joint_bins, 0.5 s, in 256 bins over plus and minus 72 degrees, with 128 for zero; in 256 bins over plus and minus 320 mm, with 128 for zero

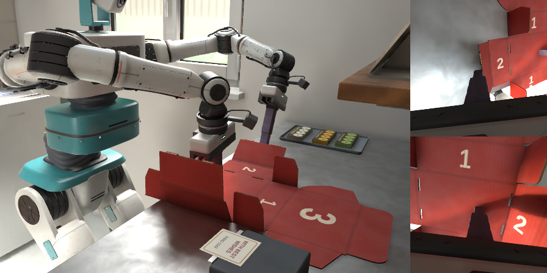R joints 103 25 -111 81 -71 71 -129, 529 -105 15, 1 13 -99, -1 -99 -13, 0. L joints 107 45 -114 81 -55 69 -154, 531 206 53, 0 -39 -92, -1 -92 39, 0. Torso joints 302. Base. Camera 878 -794 404, -46 83 -30, 87 49 3

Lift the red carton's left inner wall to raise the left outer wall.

128 128 128 128 128 128 128 0 137 117 128 129 130 130 141 0 128 128 128 128
